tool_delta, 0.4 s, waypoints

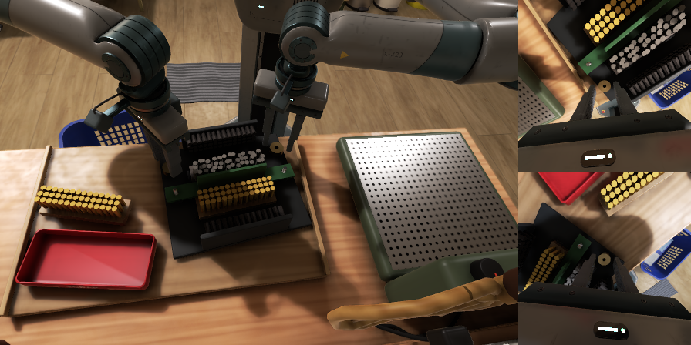R -138 521 338, 0 100 0, -70 0 71, 43. L 93 518 405, 0 100 0, -98 0 22, 43. Base. Camera 590, 8 85 53, 100 -10 0

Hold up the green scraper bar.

R531508441500500523511 L516510445500500529483 B500500500
